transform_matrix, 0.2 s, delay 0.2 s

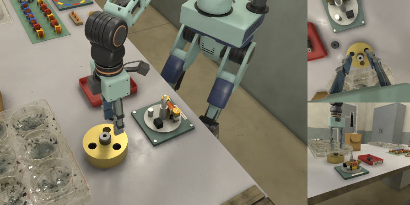R 680 59 120, -2 0 -100, 38 92 -1, 52. Base. Camera 1084 451 755, -59 -39 -71, -59 80 5
matrix: -0.923 0.385 -0.016 0.680 0.385 0.923 -0.001 0.059 0.014 -0.007 -1.000 0.120; gripper: 0.052
base: 0.000 0.000 0.000

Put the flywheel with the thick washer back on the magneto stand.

matrix: -0.989 0.150 -0.002 0.704 0.150 0.989 -0.001 0.047 0.002 -0.001 -1.000 0.112
